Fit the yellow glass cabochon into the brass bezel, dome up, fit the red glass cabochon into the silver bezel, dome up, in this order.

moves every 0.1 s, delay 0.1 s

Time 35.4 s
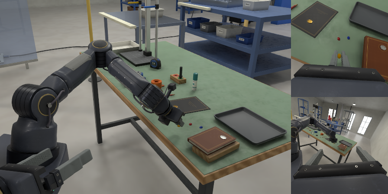C526 R464581354553507584580465452110e382518314 L535643484549574546573494432012e454579511

L499498530496482502500
L499499530496481502500
L499499529496482502500
L499499530496482502500
L498500529496482502500
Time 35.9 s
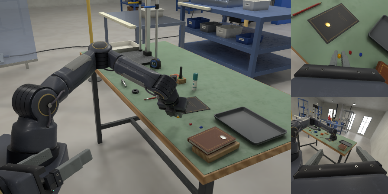C526 R464581354553507584580465452110e382518314 L535643500529580553592493461012e454580512

L498500528496482502500e506502497
L499500529496482502500
L499500528496482502500
L498502528495482502500
L498502528496482502500
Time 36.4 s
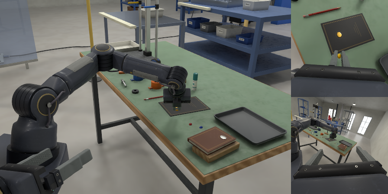C526 R464581354553507584580465452110e382518314 L535644517507585552600495495012e457583510

L498503528496482502500
L499504526496483502500
L499505526497486501500
L500505522498490501500
L500506517
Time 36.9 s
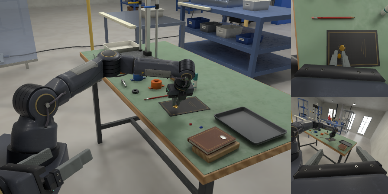C526 R464581354553507584580465452110e382518314 L535646531489589544597499526012e463588507

L500507510
L499504505
hold
hold
hold
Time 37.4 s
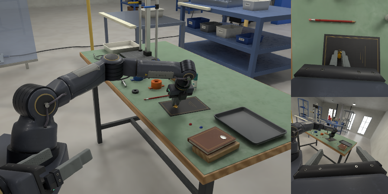C526 R464581354553507584580465452110e382518314 L535649537486589543595500530012e465591506

hold
L499499500500499500500
L499500500500498500500
L499501500
L499501500
L499500501
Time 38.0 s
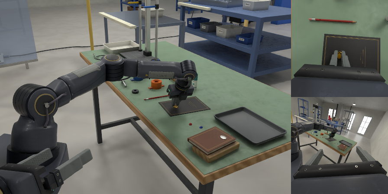C526 R464581354553507584580465452110e382518314 L535650537485589543595500532012e466592505

L498500501
L498499501
L498499501
L499499501
L499500501
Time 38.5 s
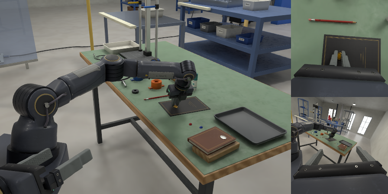C526 R464581354553507584580465452110e382518314 L535650538485589543595500532012e466592506

hold
hold
L498499500500500500507
hold
hold
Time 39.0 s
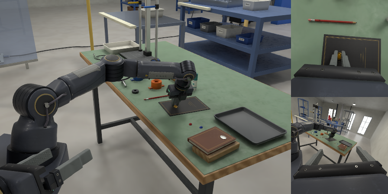C526 R464581354553507584580465452110e382518314 L535650538485589543595500532012e466592506

L499499499
hold
hold
hold
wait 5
L501493495501504499503
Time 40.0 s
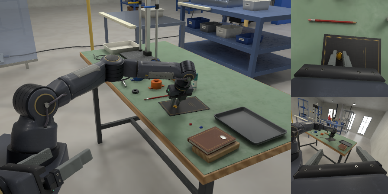C526 R464581354553507584580465452110e382518314 L535650538485589543595500532019e466592506

L503487489502508499500
L505484481503512500500e495486502
L508487474503515500500e496486501
L511490468504517500500
L511493466504518500500
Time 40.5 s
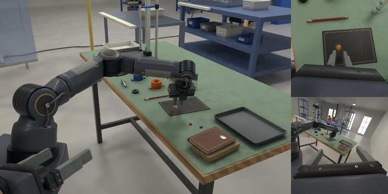C526 R464581354553507584580465452110e382518314 L538645529495587549599499512022e464587507

L511495464504519500500
L511497465504518499500
L512499465504518499500
L512502464503518500500
L511505467503517500500
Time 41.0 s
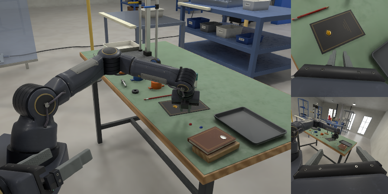C526 R464581354553507584580465452110e382518314 L545644510513583554597499478022e464585506

L509507471503515500500e506501495
L506508479502509500500e506502495
L503509486e506503495
L500507493500501500500e503504498
hold
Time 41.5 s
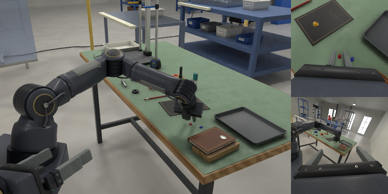C526 R464581354553507584580465452110e382518314 L549648498523581554592500461022e468586503

hold
hold
hold
L500501501500501499497
L499503501500501499496
L499504501
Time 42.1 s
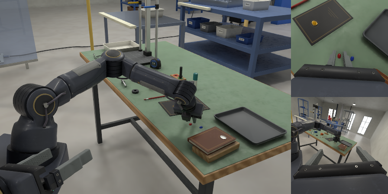C526 R464581354553507584580465452110e382518314 L549649499524581554591500459021e468586503

L499504500
L499504499
L499502499
L499500500
L499500500500500500497
L499500500500500500496
hold
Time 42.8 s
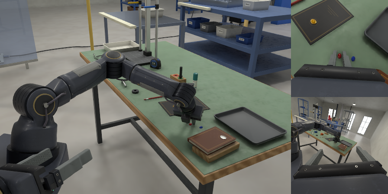C526 R464581354553507584580465452110e382518314 L549651499524581554591500459018e468588504

hold
L499500500500500500497
hold
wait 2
L499497499500500500497
L499494499500501500500
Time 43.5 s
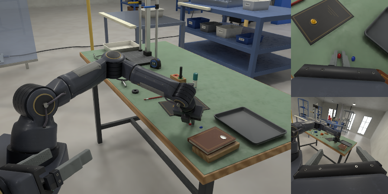C526 R464581354553507584580465452110e382518314 L549651499524581554591500459012e468588504

L500492499500504499500
L501491499500508498500
L503489498500513497500
L504487496500516496500
L505486494500518496500
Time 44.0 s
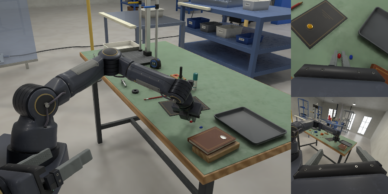C526 R464581354553507584580465452110e382518314 L550647498534580550584497446012e464585506

L507487491500519496500
L508488490501519496500
L508489489501518496500e488492506
L508490488500519496500e487495507
L508491487500519495500e488499507
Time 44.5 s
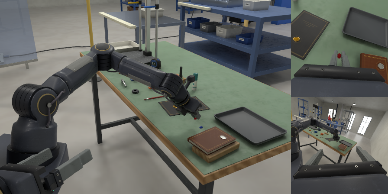C526 R464581354553507584581465452110e382518314 L555641493554576535561493421012e457582511

L508492486500519495500
L508493486500519496500
L508494486500519496500
L508494485500519495500
L508494485500519495500
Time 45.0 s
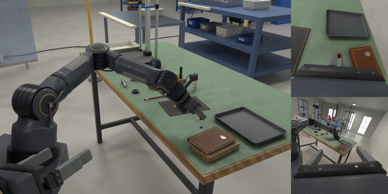C526 R464581354553507584580465452110e382518314 L560638486569572513529490405012e451582514

L508495485500519496500
L508495485500519496500
L507496485501519496500
L507496484501520495500
L507497484500519496500
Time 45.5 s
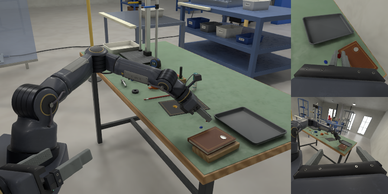C526 R464581354553507584580465452110e382518314 L564636478574566488493490401012e449586515

L506497484500519496500
L506498484500519496500
L506498484501520495500
L506499484501520495500e511524494
L505500485500519496500e511513493
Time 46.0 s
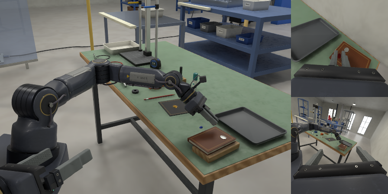C526 R464581354553507584580465452110e382518314 L568635469570561462457492410012e452599515

L505499485500519496500e514508491
L505500485501519495500e517508489
L505501484501519495500e518510487
L504502485500519495500e519514485
L503503486500518496500e522511483
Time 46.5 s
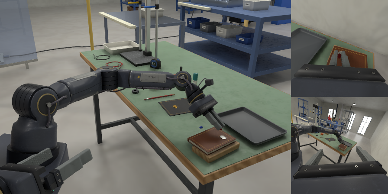C526 R464581354553507584580465452110e382518314 L572636461557556440429497430012e460605510

L503504488501513497500e517504486
L504505491501507498500e511500490
L502506495
L501504497
L500502499
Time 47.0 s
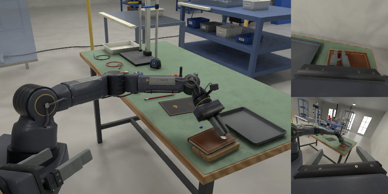C526 R464581354553507584580465452110e382518314 L574639457548554431418500443012e467608504

hold
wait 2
L499500500
L499501500
L499501501
L499501501
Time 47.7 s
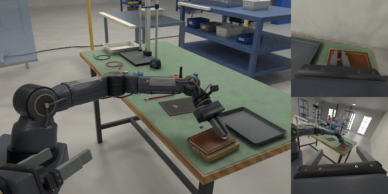C526 R464581354553507584580465452110e381518314 L574640457548554431418500443012e468609503

hold
L498500501
hold
L498499501
L498499501
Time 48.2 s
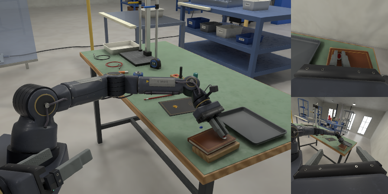C526 R464581354553507584580465452110e382518314 L574641457548554431418500443012e467609504

L498500501
hold
hold
hold
hold
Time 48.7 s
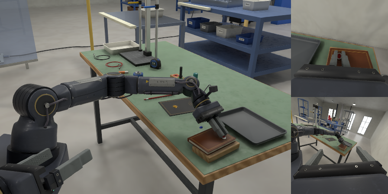C526 R464581354553507584580465452110e382518314 L574641458548554431418500443012e467609504

hold
hold
hold
L498499500500499500507
hold
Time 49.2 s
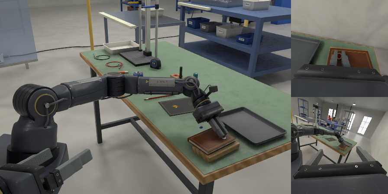C526 R464581354553507584580465452110e382518314 L574641458548554431418500443012e467609504

hold
hold
hold
hold
hold
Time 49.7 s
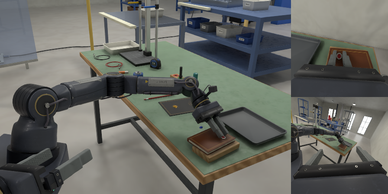C526 R464581354553507584580465452110e382518314 L573641458549554431418500442019e467609504

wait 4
L500498499
hold
hold
hold
L498493500
L496484500500500500531
